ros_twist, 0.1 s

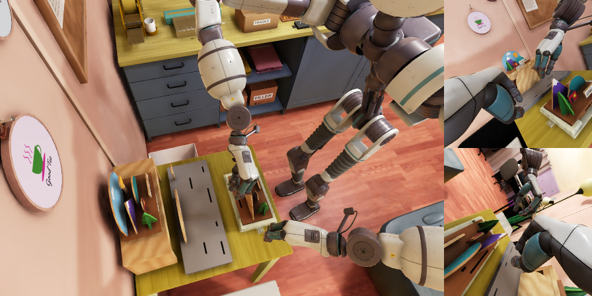R 606 128 134, 46 22 -86, -5 97 22, 7, tips 22 38 153, 24 78 155, 9 55 93. L 557 318 147, 35 -32 -88, -77 44 -46, 13, tips 21 -41 153, 30 -74 155, 6 -75 154. Base. Camera 818 464 1039, -23 -48 -85, -91 41 1

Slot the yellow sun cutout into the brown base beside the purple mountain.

right_twist: {linear: {x: 0.135, y: -0.134, z: 0.009}, angular: {x: 0.01, y: 0.01, z: -1.38}}
right_gripper: {position: 0.007}
right_thumb: {thumb_x: 0.000, thumb_y: 0.000, thumb_z: 0.000}
right_index: {index_x: 0.000, index_y: 0.000, index_z: 0.000}
right_middle: {middle_x: 0.000, middle_y: 0.000, middle_z: 0.000}
left_twist: {linear: {x: 0.000, y: 0.000, z: 0.000}, angular: {x: 0.00, y: 0.00, z: 0.00}}
left_gripper: {position: 0.013}
left_thumb: {thumb_x: 0.000, thumb_y: 0.000, thumb_z: 0.000}
left_index: {index_x: 0.000, index_y: 0.000, index_z: 0.000}
left_middle: {middle_x: 0.000, middle_y: 0.000, middle_z: 0.000}
cmd_vel: {linear: {x: 0.000, y: 0.000}, angular: {z: 0.00}}
